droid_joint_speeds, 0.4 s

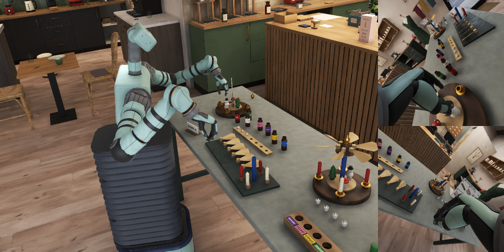R joints -20 75 67 110 125 -115 45, 320 -541 313, 0 0 -100, 100 -8 0, 0, tips 12 36 104, 18 44 105, 3 41 105. L joints 38 52 -7 101 106 -100 10, 518 281 141, 0 0 -100, -63 77 0, 21, tips 13 -16 104, 13 -63 105, 6 -36 62. Torso joints 228. Base. Camera 198 -1641 928, 4 89 -45, 99 -10 -10

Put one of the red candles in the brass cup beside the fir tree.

[0.00, -0.01, 0.01, 0.00, 0.00, -0.01, -0.01, 1.00, 0.000, 0.000, 0.000, 0.000, 0.000, 0.000, 0.000, 0.000, 0.000, 0.00, 0.00, 0.00, 0.01, 0.00, 0.00, 0.01, 0.73, 0.000, 0.000, 0.000, 0.000, 0.000, 0.000, 0.000, 0.000, 0.000, 0.000, 0.006, -0.171, -0.179]
